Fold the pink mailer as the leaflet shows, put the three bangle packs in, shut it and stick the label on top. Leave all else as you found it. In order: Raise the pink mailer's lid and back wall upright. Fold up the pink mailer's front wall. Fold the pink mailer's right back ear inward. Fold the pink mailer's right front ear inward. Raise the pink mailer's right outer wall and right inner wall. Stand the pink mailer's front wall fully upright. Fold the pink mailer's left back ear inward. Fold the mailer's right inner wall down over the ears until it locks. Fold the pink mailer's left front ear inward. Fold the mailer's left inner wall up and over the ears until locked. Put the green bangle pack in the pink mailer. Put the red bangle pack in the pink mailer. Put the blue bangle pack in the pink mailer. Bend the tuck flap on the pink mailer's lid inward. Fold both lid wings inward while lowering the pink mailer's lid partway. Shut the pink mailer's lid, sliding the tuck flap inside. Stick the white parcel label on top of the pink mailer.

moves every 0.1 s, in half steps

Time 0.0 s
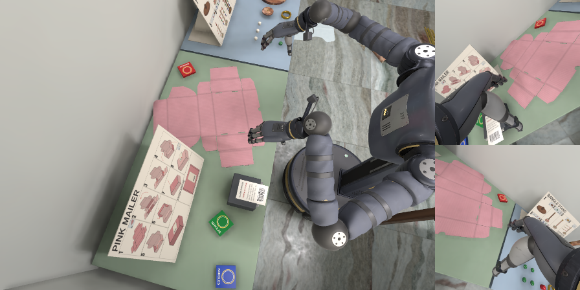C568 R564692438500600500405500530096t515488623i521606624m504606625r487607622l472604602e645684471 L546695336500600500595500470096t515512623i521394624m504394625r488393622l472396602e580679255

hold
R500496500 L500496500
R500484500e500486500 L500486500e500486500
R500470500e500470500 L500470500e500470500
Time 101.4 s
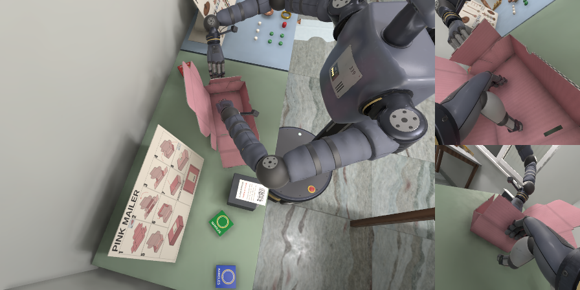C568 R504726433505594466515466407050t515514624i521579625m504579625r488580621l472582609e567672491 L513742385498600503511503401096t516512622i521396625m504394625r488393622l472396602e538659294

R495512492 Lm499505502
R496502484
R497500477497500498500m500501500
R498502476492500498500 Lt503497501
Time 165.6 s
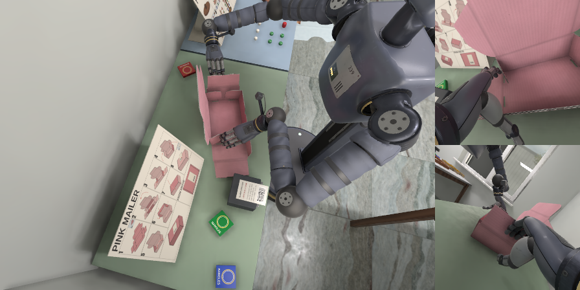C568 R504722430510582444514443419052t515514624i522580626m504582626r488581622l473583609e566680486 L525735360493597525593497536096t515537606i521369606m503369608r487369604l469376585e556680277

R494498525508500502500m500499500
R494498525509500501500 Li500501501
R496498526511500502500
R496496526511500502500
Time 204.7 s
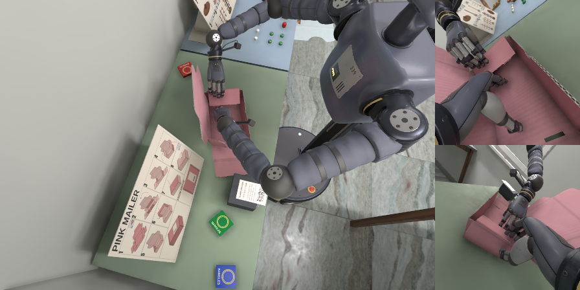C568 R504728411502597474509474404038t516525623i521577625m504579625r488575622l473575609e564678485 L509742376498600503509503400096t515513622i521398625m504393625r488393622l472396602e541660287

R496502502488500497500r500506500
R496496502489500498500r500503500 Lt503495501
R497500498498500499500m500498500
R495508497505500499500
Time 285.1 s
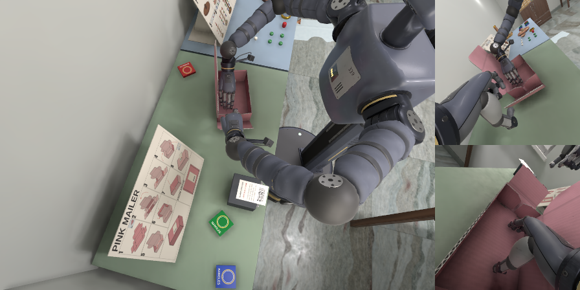C568 R516742412498600498503498400096t516493623i521606624m504606625r487607622l472604603e568676490 L517704351498597526505526403030t516485607i516422607m506456574r490460566l478461559e553614267

Rt496500500
hold
hold
Rm501505500
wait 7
Rt497499499
hold
hold
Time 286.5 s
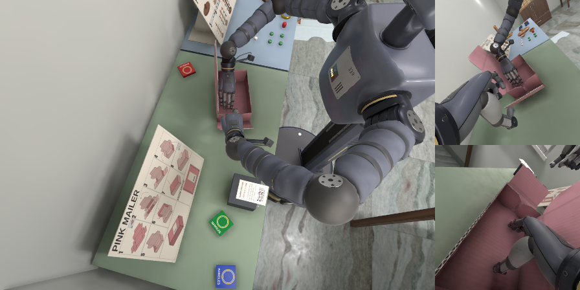C568 R516742412498600498503498400096t516493623i521606624m504606625r487607622l472604603e568676490 L517704351498597526505526403030t516485607i516422607m506456574r490460566l478461559e553614267

Rt496500500m502505501
hold
Rt497500500
hold
hold
hold
hold
Rm502506500
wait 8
Rm501505499
hold
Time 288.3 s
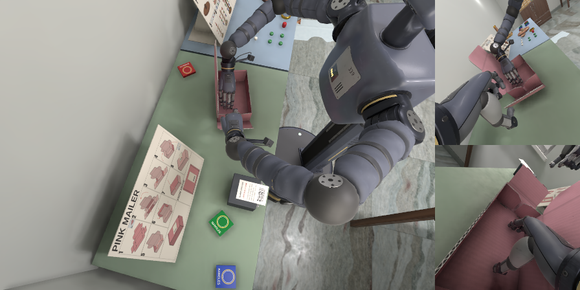C568 R516742412498600498503498400096t516493623i521606624m504606625r487607622l472604603e568676490 L517704351498597526505526403030t516485607i516422607m506456574r490460566l478461559e553614267

hold
hold
hold
Rm502505501
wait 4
Rm502506501
hold
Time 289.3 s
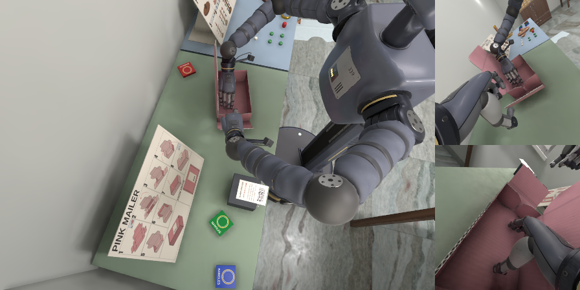C568 R516742412498600498503498400096t516493623i521606624m504606625r487607622l472604603e568676490 L517704351498597526505526403030t516485607i516422607m506456574r490460566l478461559e553614267

hold
hold
hold
hold
hold
hold
hold
hold
hold
hold
hold
hold
Rm501506500
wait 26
Rm502506500
hold
hold
hold
hold
hold
hold
hold
hold
hold
hold
Rm502505499 Lt499500500
Lt500501503i499497505m500500504r500500501
Lt503508512i500488514m499498520r500501514l501502505
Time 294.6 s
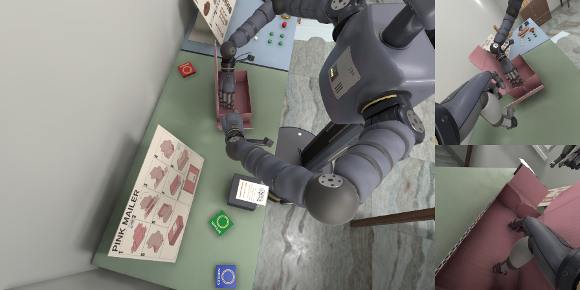C568 R516742412498600499503499400096t515493623i521606624m504608624r487607622l472604603e568676490 L517704351498597526505526403031t516485608i516421609m506457575r490460566l478461559e553614267

Rt497500500 Lt499517516i502479516m498477542r498489539l501500526
Rm501502501 Lt498522512i504476509m498445544r497454552l497476546
Rm500500502 Lt498518504i505488502m499448527r497439538l492440537
Rm500498502 Lt500510499m500466507r500452514l492438514
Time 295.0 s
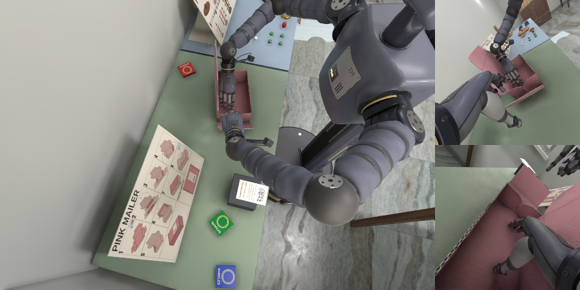C568 R516742412499600499503499400096t515492623i520606624m505612624r487607622l472604603e567676490 L517704351498597526505526403091t515508624i519394624m504410626r487420622l475436607e553614267

Rt498501500i501500500m499496503 Lt500504499i502500501m500483500r501475500l496464497
Rm499495503 Lr500489498l500489496
Rm499494503 Lr500494499l501497498
Rm499492503 Ll501497499
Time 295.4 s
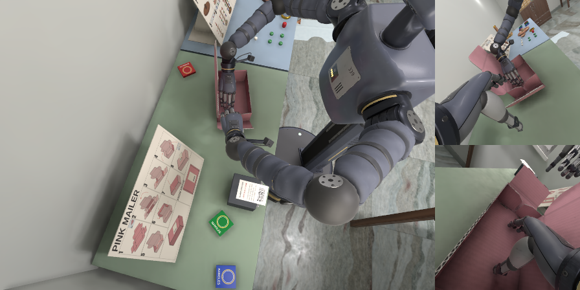C568 R516742412499600499504499400096t515491623i521606624m505612624r487607622l472604603e568676490 L517704351498597526505526403096t515512623i521394624m504394626r487394621l472399603e553614267

Rt499501500m499491502
Rm499490502 L497508486501502498500t500493501i500511501m500508500r500508500l500503502
Rm499489502 L496518456t500489501i500516501m500512500r500512500l500507504e520524463
Rm499488503 L495536439t500486501i500513501m500511500r500512500l500507504e526550450
